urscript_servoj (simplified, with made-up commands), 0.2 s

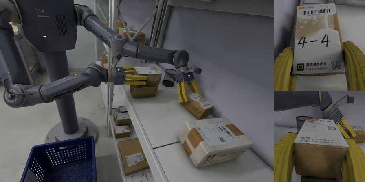R joints 45 8 -46 93 -133 34 -23, 686 171 1102, 48 88 -3, 88 -48 0, 78. L joints 78 -9 74 46 126 78 -84, 937 312 1030, 69 -24 -68, -32 -95 0, 80. Camera 1019 -312 1395, -48 67 -56, 74 66 15
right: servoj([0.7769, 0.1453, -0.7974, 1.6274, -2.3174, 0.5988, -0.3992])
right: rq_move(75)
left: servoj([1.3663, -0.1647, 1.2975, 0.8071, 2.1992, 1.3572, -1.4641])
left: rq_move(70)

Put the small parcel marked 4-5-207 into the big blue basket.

right: servoj([0.7771, 0.1452, -0.7972, 1.6277, -2.3185, 0.5999, -0.3982])
right: rq_move(86)
left: servoj([1.3721, -0.1708, 1.2929, 0.8291, 2.1929, 1.3802, -1.4753])
left: rq_move(93)
